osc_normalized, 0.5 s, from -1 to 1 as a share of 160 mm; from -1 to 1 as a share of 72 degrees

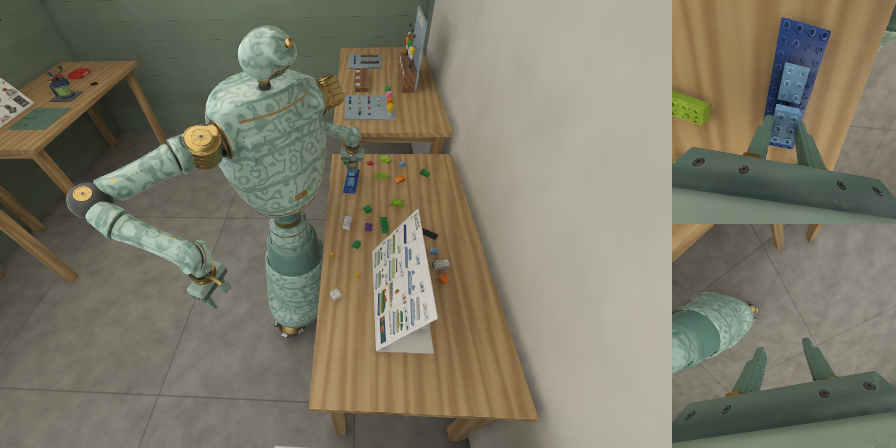R 282 -431 223, 1 -1 -100, 47 -88 1, 50. L -41 444 53, 1 1 -100, -78 -62 -1, 31. Base. Camera 900 -456 1087, -52 42 -74, 66 75 -3

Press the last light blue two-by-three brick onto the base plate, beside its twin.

[0.000, 0.000, 0.000, 0.000, 0.000, 0.000, 0.09, 0.006, -0.013, -0.082, 0.000, 0.000, 0.008, 1.00, 0.000, 0.000, 0.000]
